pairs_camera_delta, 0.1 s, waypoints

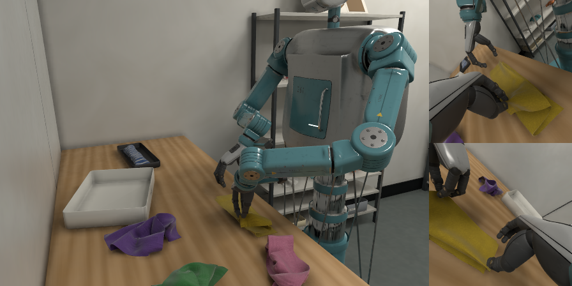R 61 137 1165, 2 96 28, -96 10 -26, 48, tips 14 16 124, 21 78 125, 4 78 126. L 85 211 988, 2 96 28, 28 27 -92, 0, tips 16 -43 122, 24 -55 125, 5 -54 124. Base. Camera 532, -2 -96 -29

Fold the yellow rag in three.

R: position x=-1 y=+0 z=+0 rotation rx=+0.0 ry=-0.2 rz=+0.6 grip=+1 thumb thumb_x=+0 thumb_y=+1 thumb_z=+0 index index_x=+0 index_y=+0 index_z=+0 middle middle_x=+0 middle_y=+0 middle_z=+0 | L: position x=+15 y=-19 z=+0 rotation rx=+0.1 ry=-0.5 rz=+0.2 grip=+1 thumb thumb_x=+2 thumb_y=-19 thumb_z=-9 index index_x=-4 index_y=+15 index_z=-6 middle middle_x=+0 middle_y=+4 middle_z=-2 | base forward=+0 left=+0 turn_left=+0.0
